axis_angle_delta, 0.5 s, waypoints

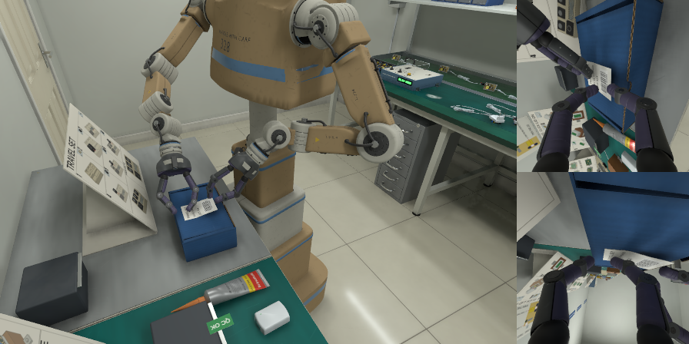R 423 159 937, 28 69 -67, -95 29 -9, 23, tips 0 -21 146, 0 19 146. L 336 193 951, 73 -23 -64, -61 19 -76, 12, tips 0 14 146, 0 -14 146. Base. Camera 663 783 1480, -52 -64 -56, -77 64 -1

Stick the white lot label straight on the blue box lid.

right position: 0.0 -0.1 -0.6; rotation: -0.95 -0.27 -0.16 0.8; gripper: 3.2; thumb: 0.0 0.0 0.1; index: 0.0 0.9 0.3
left position: -1.4 0.7 0.3; gripper: 1.2; thumb: 0.0 0.1 0.0; index: 0.0 -0.1 0.0
base: 0.0 0.0 0.0
